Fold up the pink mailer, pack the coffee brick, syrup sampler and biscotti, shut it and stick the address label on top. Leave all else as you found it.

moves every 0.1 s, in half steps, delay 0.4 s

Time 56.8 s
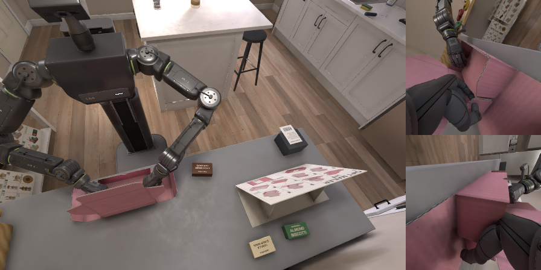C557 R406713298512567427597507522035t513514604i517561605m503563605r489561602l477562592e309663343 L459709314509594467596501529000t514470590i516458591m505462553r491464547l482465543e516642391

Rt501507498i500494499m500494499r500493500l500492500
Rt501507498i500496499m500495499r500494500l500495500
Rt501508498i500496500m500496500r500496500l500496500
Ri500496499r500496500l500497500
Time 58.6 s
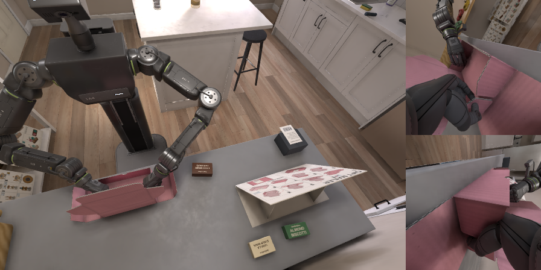C557 R406713299508567426598509519000t514536601i518548604m503549604r489548602l477549592e309664343 L459708314509594467596500529000t514470590i516458592m505462553r491464547l482465543e516642391

Lt500505500i499490500m500499503r500501504l501502502
Lt500502500m500500505r500501503l500501504
Lt500499499i499495500m500500505r500501506l500501503
L498494501t500500499i499496500m500500504
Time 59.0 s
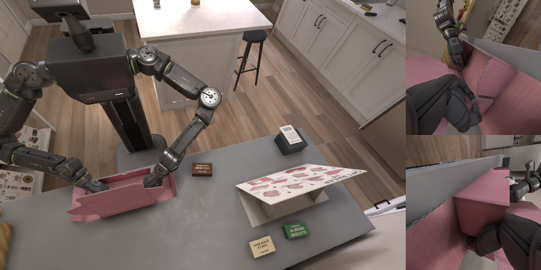C557 R406713299508567426598509519000t514536601i518548604m503549604r489548602l477549592e309664343 L459708314510594467596500529001t514473590i516456592m505462553r491464547l482465543e516642391

L498474501t500501500m500501504r500501504l500500503
L500450500r500500502
L504438503m500501503
L512436510501500502500
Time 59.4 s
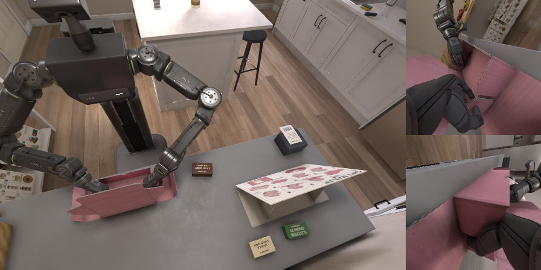C557 R406713299508567426598509519000t514536601i518548604m503549604r489548602l477549592e309664343 L459708314510594467596500529009t514476591i515447592m505462558r491466551l482467546e516642391

L537448524506502511500l501500501
R496510500490500498500 L565462538509506522500
R496510500487500497500 L587474550511508530500
R497508499484500495500 L597482556511508535500e523504574
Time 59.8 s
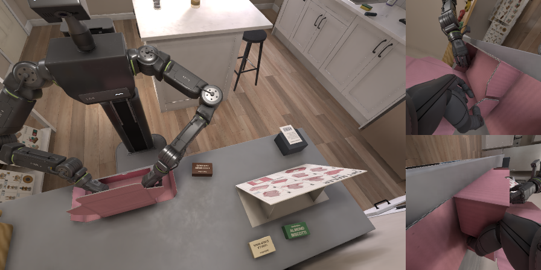C557 R406713299508567426598509519000t514536601i518548604m503549604r489548602l477549592e309664343 L460701314510594467596500529011t514477590i514444592m505463562r491466555l482467549e518639392

R496508497481500494500r501497499 L590498552508508537500e515510564
R496508497481500494500 L577514544507508535500
L550518526503506523500
L524512512502502512500
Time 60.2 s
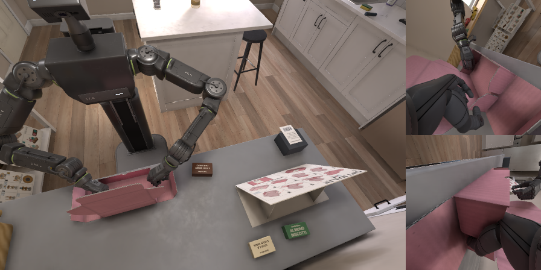C557 R405713298508566425598509519000t514536601i518548604m503549604r489548602l477549592e309664344 L468694319500596471596508527011t514477591i514444592m505463562r492466555l482467550e522637401

R495512498
R495512498489500497500
hold
R495512498
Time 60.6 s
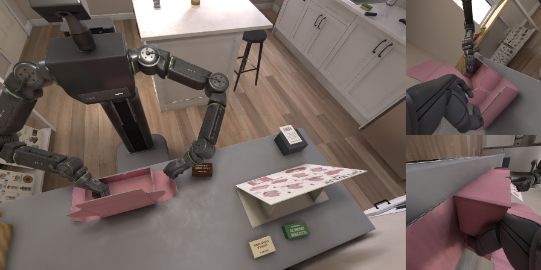C557 R406712298509562422598509519000t514536601i518548604m503549604r490547602l477549592e309666345 L482695327480595476594526523011t514477591i514444592m505463562r492466555l482467550e524639410

hold
hold
L496500500
hold
hold
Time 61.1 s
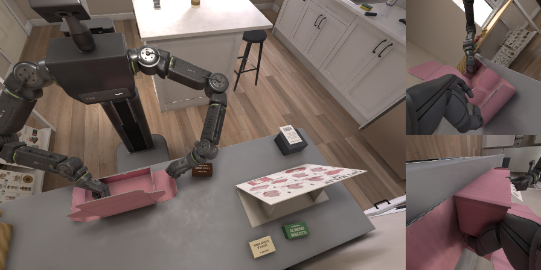C557 R406712298509562422598508519000t514536601i518548604m503549604r490547602l477549592e309666345 L483695327478595476593527524011t514477591i514444592m505463562r492466555l482467550e524640411

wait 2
Lt500502503i500497504m500500503r500500501
Lt500511511i500486512m499499517r500502510l501502505
Lt501521514i500474513m498476537r499490535l500500522
Lt501528510i502472508m498454539r496467546l497481539
Lt500523503i504481501m499454525r498445535l492453534
Lt498513499m500467508r499451515l494449517
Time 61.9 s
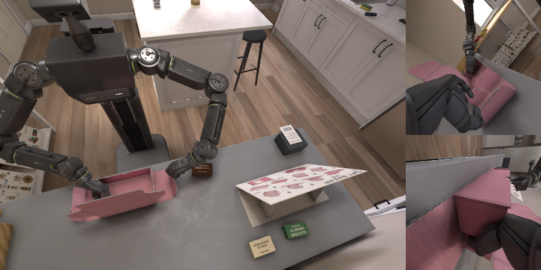C557 R406712298509562422598508519000t514536601i518548604m503549604r490547602l477549592e309666345 L483695327478595476593527524013t514478592i514442594m505464564r492466556l482467550e524640411

Lt498506499m500484500l495461498
Lt498503499r501489498l500485495
Li500499500l501494497
Ll501498499
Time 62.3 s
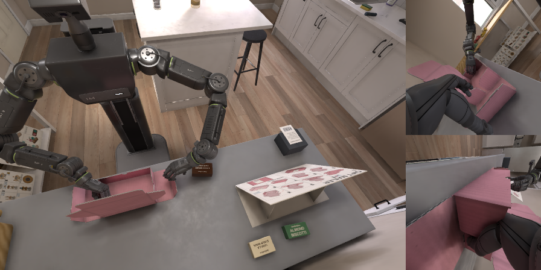C557 R406712298509562422598508519000t514536601i518548604m503549604r490547602l477549592e309666345 L482695327478595476593527524077t515506604i516412605m503421606r489429604l478440592e524640411

hold
Ll500499499
L496502500t500490502i500506502m500505500r500506500l500503502
L496506500t500484501i500511501m500511500r500512500l500507504
L493510499t500484501i500512501m500512500r500513500
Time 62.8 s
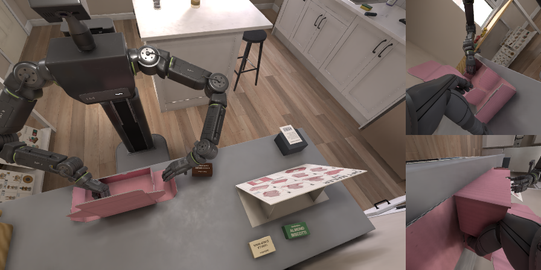C557 R406712298509562422598508519000t514536601i518548604m503549604r490547602l477549592e309666345 L482695327478595476593527524081t513511603i518410604m503411605r490410602l477413586e524640411

L495512498t500489500i500510500m500512500r500512500l500508503
L494512497501500497500t500489500i500510500m500512500r500512500l500509502
L494512497t500486500i500511500m500512500r500512500l500509502
L494512497t500493500i500510500m500512500r500512500l500512501
L495512498t500496500i500510500m500511500r500510500l500512500
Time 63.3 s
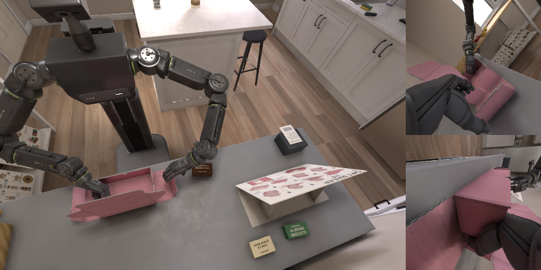C557 R406712298509562422598508519000t514536601i518548604m503549604r490547602l477549592e309666345 L482696327478595476593527524064t513497605i518421606m503420605r490420602l477419589e524640411

L495512498t500497500i500505500m500506500r500505500l500505500
L493512499i500506500m500504500r500503500l500505500
L493512499t500497500
L493512499t500497499i500504499m500502499
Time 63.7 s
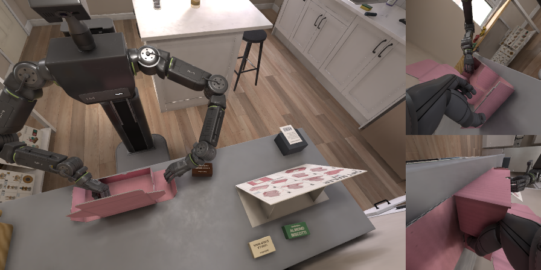C557 R406712298509562422598508519000t514536601i518548604m503549604r490547602l477549592e309666345 L481699327479595476594526524038t513484605i518433606m503434606r490434602l477430592e523641409

L493512499501502497500t501491498i500506499m500503499
L494512497t500499500i500500499m500500499
L494512497i500499500m500499500
L495512498
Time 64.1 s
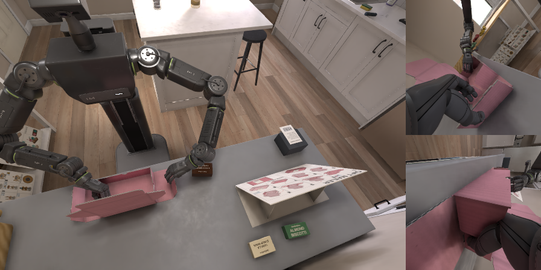C557 R406712298509562422598508519000t514536601i518548604m503549604r490547602l477549592e309666345 L481701327479595476594526524029t513481605i517440606m503441606r490440602l476438592e523642409

L495512498
L495512498
L495510498
L495506498
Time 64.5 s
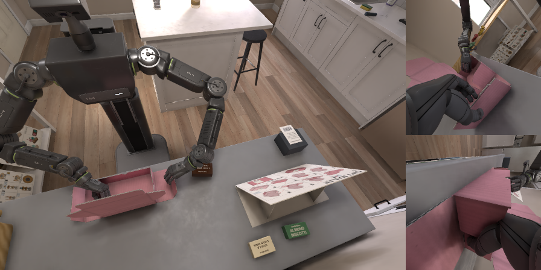C557 R406712298509562422598508519000t514536601i518548604m503549604r490547602l477549592e309666345 L480703326480595477594525523023t513478604i517443605m503442605r490441602l476439592e522643408

hold
hold
Lt500495500i500504500m500504500r500505500l500505500
hold
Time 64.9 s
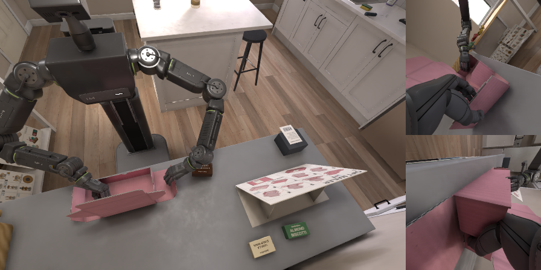C557 R406712298509562422598508519000t514536601i518548604m503549604r490547602l477549592e309666345 L480705326480595477594525523026t512479604i517442605m503441605r490441602l476439592e522644407

Lt500495500i500504500l500505500
Lt500496500i500504500m500504500r500505500l501506500
Lt500496500i500504500m500504500r500505500l501506500
Lt500496500i500504500m500504500l500506500
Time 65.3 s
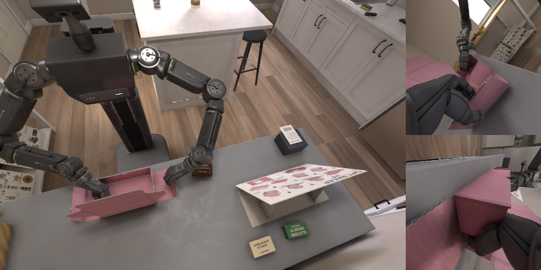C557 R406712298509562422598508519000t514536601i518548604m503549604r490547602l477549592e309666345 L479706326480595477594525523022t513478605i517444605m503443605r490443602l476442592e522645407

Lt500495500i500504500m500504500r500505500l500506500
Lt500495500i500504500m500504500r500505500l500506500
Lt500495500i500504500m500504500r500505500l500505500
Lt500501500i500505500m500504500r500505500
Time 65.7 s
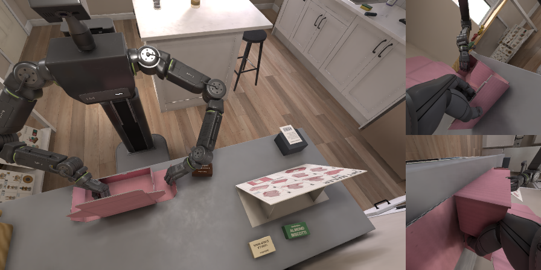C557 R406712298509562422598508519000t514536601i518548604m503549604r490547602l477549592e309666345 L479706326480595477594525523012t513472605i517448605m503448605r490449602l477449592e522645407

Li500505500m500504500r500504500
Li500505500m500504501
Lt500498500i500503500r500502500l500501500
Lt501488497i500504498m500501499r500503500l500502500
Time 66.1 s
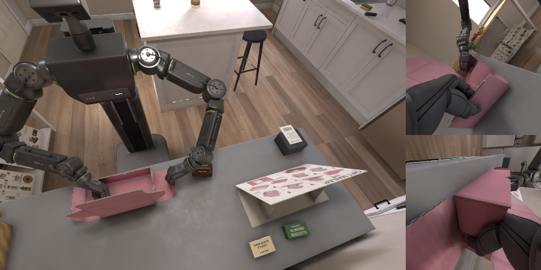C557 R406712298509562422598508519000t514536601i518548604m503549604r490547602l477549592e309666345 L479706326480595477594525523003t513468605i517453605m503452605r490454602l476455592e522645407

Lt502480492i499508495m500502497
Lt503474488i499511493m500503496
L493492499502498495500t503477489i499512494r501505497
L487478497504496487500i499513494m501505498r501506497l501502499
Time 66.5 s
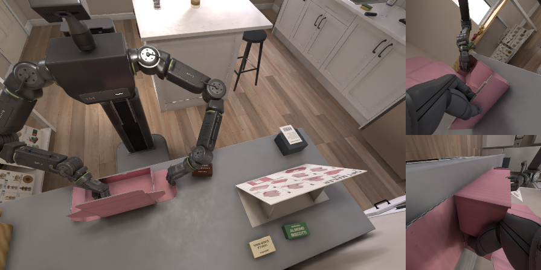C557 R406712298509562422598508519000t514536601i518548604m503549604r490547602l477549592e309666345 L479706326480595477594525523002t513470605i518457606m503456606r490458602l476456592e522645407

Rr500498499 L482464496505496479500t502478490
L477458494508496476500m500504499e506458481
L473456491508496476500i497512495
L470458491509496478500
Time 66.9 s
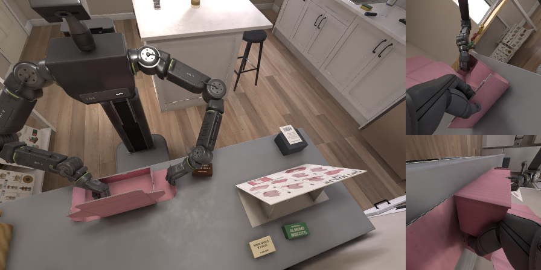C557 R406712298509562422598508519000t514536601i518548604m503549604r490547602l477549592e309666345 L479705326482596477594524524000t513467604i519457605m503456604r490457603l476457592e522644407

Rr500498499 L468460490507494478500
L463464490507494478500
L460466487506494477500
L457470486506496477500t504475489i502509496m501502499r501506497l502503499
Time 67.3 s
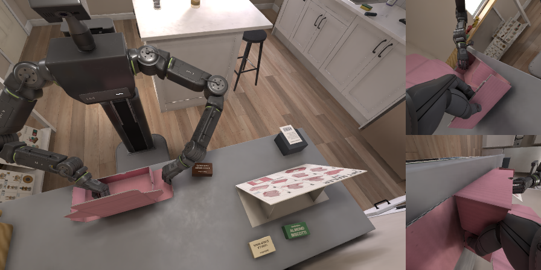C557 R406712298510562422598508519000t514536601i518548604m503548604r490547602l477549592e309666345 L476699325496598481596509526000t513468604i516458605m503457604r490458603l476458592e523638405

L454472485506496477500
L452476486507494478500
L460480487504494482500i501508496m500501499l502505498
hold
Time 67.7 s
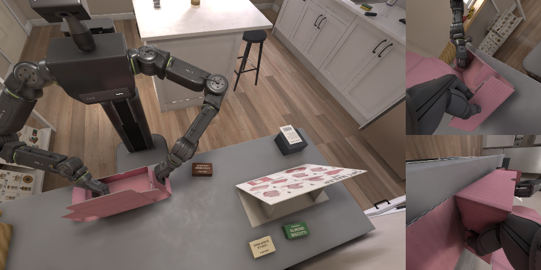C557 R406712298510562422598508519000t514536601i518548604m503548604r490546601l477549592e309666345 L471693324510598485596495529000t512469605i514459604m503457604r489458603l475456593e522633400

L492500497t502486495i500504498r501503498l501503499
L509512504500500500500t499500500i499500500m500501500r500501500l500499500
L520522508t500501500i499499500m500499500r500499500l500498500
L527526509t500502500i499498500m500498500r500498500l500498500e506506515
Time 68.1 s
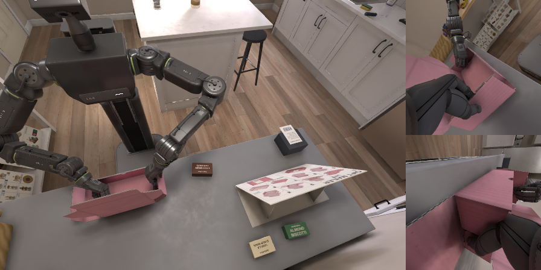C557 R406712298510562422598508519000t514536601i518548604m503548604r490546601l477549592e309666345 L465689322522597489594482530000t512469605i517459604m504457604r489457603l476455593e519629392

L527526509498500505500t500501500i500498500m500497500r500497500l500498500
L522520509497500511500t500502499i499497500m500497500r500497500l500497500
L514514509493504522500t500507499i500490500m500491500r500488500l500489500
L508508507491506531500t501512499i500485501m500486501r500485499l500484499
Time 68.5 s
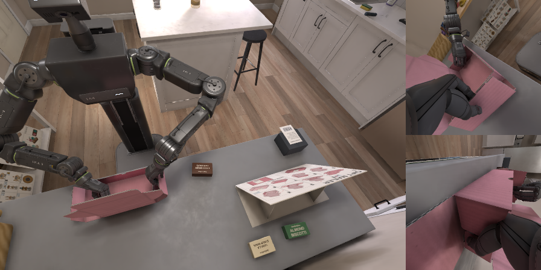C557 R406712298509562422598508519000t514536601i518548604m503548604r490546601l477549592e309666345 L467691322523597489593481530002t512472605i516458605m504457604r489456603l476454593e519629391

L505504504488508538500t501515500i501481501m500482501r500481499l500483499
L504502503487508540500t501516500i501479501m500481501r500482499l499483500
L504500503486506543500t500517500i501480500m500484501r501486500l500483499
L504502503486506543500t500518500i501481500m500482500r500482500l500484496
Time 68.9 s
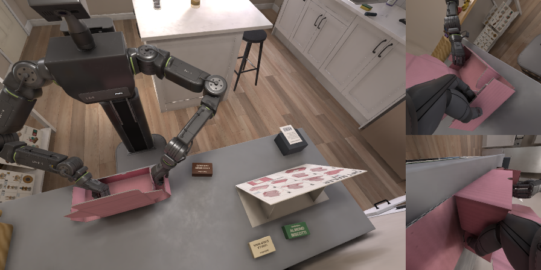C557 R406712298509562422598508518000t514536601i518548604m503548604r490546601l477549592e309666346 L470694324515598486595490530012t512476604i516452604m504451604r489449603l476447593e521631396

L502502504486506543500t500516500i501484500m500481500r500482500l502489495
L502502504486508543500t500513498i501489499m500484499r500487500l500489494
L501502502486508543500i500493499r500492499
L501504502486508543500t500503499i500496499r500496499
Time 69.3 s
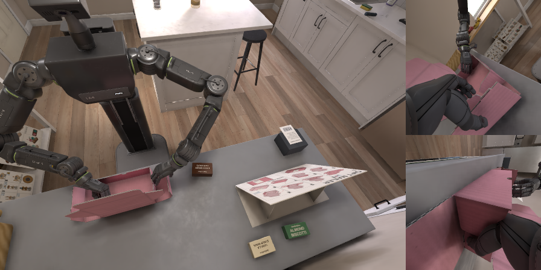C557 R406712298509562422598509518000t514536601i518548604m503548604r490546601l477549592e309666345 L470694324490597480596515525055t513495605i517427606m503429606r490428602l476425592e522636402

L501504502486508543500m500499500
L499504503486508543500r500498500e481558503
L498504501489506535500
L498502501493504522500
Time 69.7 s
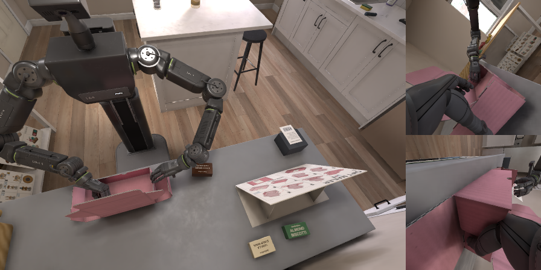C557 R406712298509562422598509518000t514536601i518548604m503548604r490546601l477549592e309666345 L470695324465590473589541519081t513510603i518412605m503411605r490412602l477416588e522644407

hold
L497500499499500503500
hold
hold
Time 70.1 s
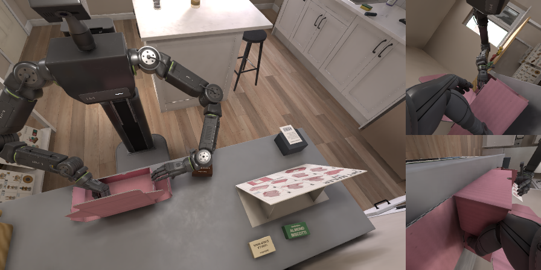C557 R406712298509562422598509518000t514536601i518548604m503548604r490546601l477549592e309666345 L470695325444577469578561512081t512511603i518411604m503410605r489410602l477415587e519652408

L498518501e491518500
L496538502e484532499
L491548500e477542499
L485544497e476542497
